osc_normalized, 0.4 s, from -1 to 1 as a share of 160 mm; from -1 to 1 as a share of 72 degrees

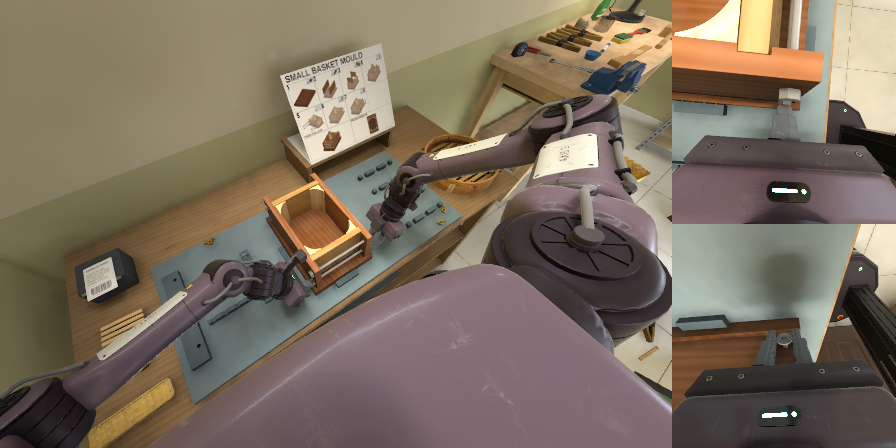R 378 -367 75, 0 39 -92, -100 -1 -1, 22. L 376 -124 70, 0 -49 -87, -100 -1 0, 0. Base. Head -35 56. Camera 114 -42 778, 46 -32 -83, -57 -82 0

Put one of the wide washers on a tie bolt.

[-0.002, 0.031, 0.001, 0.000, 0.000, 0.000, 1.00, 0.000, 0.000, 0.000, 0.000, 0.000, 0.000, 0.99, 0.000, 0.000, 0.000, 0.000, 0.000]
